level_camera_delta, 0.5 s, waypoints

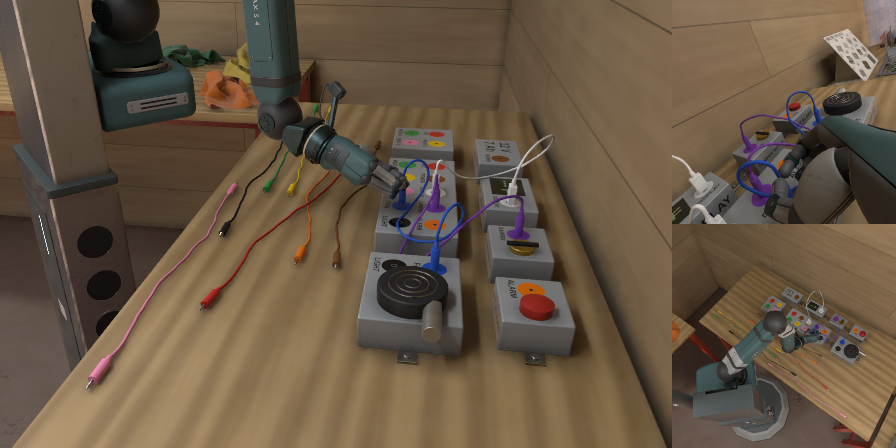R 113 395 898, 87 47 14, 16 0 -99, 0, tips 18 36 107, 19 54 108, 7 44 74. Base. Camera 481, 0 46 89, 100 0 0

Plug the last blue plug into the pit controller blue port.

R500501500500500500500t501513492i502487493m500500496 B501500500
